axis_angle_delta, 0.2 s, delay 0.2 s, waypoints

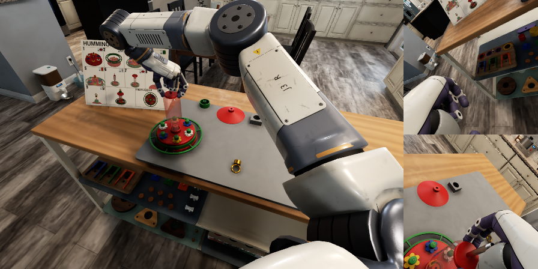R 631 -256 217, 0 -1 -100, -51 -86 1, 37, tips 16 19 124, 24 71 126, 6 72 125, -10 43 56, -22 42 51. L 449 340 76, 8 -4 -100, -90 42 -9, 23, tips 17 -20 106, 16 -73 108, 6 -44 74, -10 -40 66, -21 -39 59. Base. Head -33 44. Camera 118 -45 546, 61 -39 -69, -54 -84 0

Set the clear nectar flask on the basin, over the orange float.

right position: 0.1 0.2 -0.5; rotation: 0.85 0.09 0.52 0.8; gripper: 4.4; thumb: 0.0 -0.4 0.0; index: 0.0 0.4 0.0; middle: 0.0 0.4 0.0; ring: 0.0 0.0 -0.1; little: 0.1 -0.1 0.0
left position: 0.1 0.0 -0.1; rotation: 0.44 0.89 0.14 0.4; gripper: 2.4; thumb: 0.0 0.0 0.0; index: 0.0 0.0 0.0; middle: 0.0 0.0 0.0; little: 0.1 0.1 0.0
base: 0.0 0.0 0.0
head: 0.4 0.0
